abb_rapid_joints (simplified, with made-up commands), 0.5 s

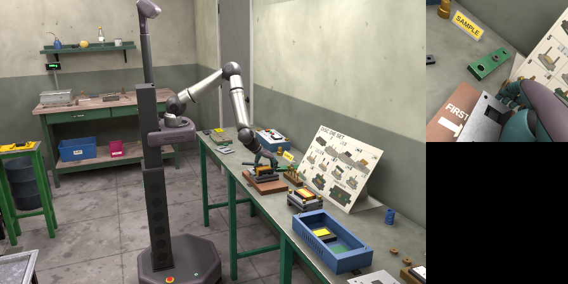R joints 19 60 -33 104 -73 -52 50, 466 -267 910, 1 5 -100, 100 6 1, 79, tips 15 -1 124, 21 93 125, 4 93 125, -13 93 122, -27 87 109. Torso joints 814. Base. Camera -168 -1754 1625, 22 92 -33, 97 -25 -4
MoveAbsJ [19.2,60.1,-33.3,103.8,-72.8,-52.0,50.5], v10, fine, tool0;
g_MoveTo 78.9;
Set_thumb [14.9,-0.9,124.3];
Set_index [21.1,93.0,125.5];
Set_middle [4.1,93.0,125.1];
Set_ring [-12.7,92.8,121.6];
Set_little [-27.3,87.4,109.5];
Set_torso [813.9];
Set_base [0.0,0.0,0.0];

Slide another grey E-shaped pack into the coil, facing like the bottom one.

MoveAbsJ [16.4,56.6,-33.6,106.9,-71.2,-49.8,50.2], v40, fine, tool0;
g_MoveTo 88.6;
Set_thumb [14.9,-4.8,124.4];
Set_index [21.1,99.2,125.5];
Set_middle [4.1,99.1,125.1];
Set_ring [-12.7,99.3,121.7];
Set_little [-27.4,98.6,105.4];
